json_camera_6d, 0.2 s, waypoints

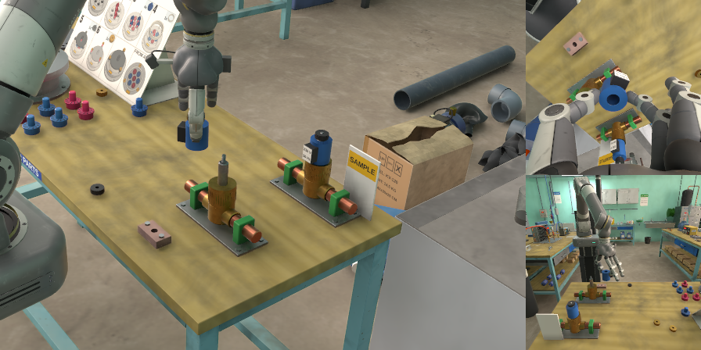R -137 -106 1551, -7 85 53, -5 -53 85, 40, tips 0 -33 176, 30 95 176, 0 31 178, -30 107 171. Camera 932, 7 -85 -52
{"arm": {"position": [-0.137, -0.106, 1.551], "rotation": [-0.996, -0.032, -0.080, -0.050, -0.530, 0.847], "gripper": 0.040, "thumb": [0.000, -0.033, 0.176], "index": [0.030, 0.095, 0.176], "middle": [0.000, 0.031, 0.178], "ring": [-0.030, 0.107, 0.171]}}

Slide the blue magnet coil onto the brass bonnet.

{"arm": {"position": [-0.081, -0.115, 1.500], "rotation": [-0.732, 0.316, -0.604, -0.679, -0.422, 0.601], "gripper": 0.026, "thumb": [0.000, -0.017, 0.171], "index": [0.030, 0.095, 0.177], "middle": [0.000, 0.006, 0.170], "ring": [-0.030, 0.107, 0.171]}}
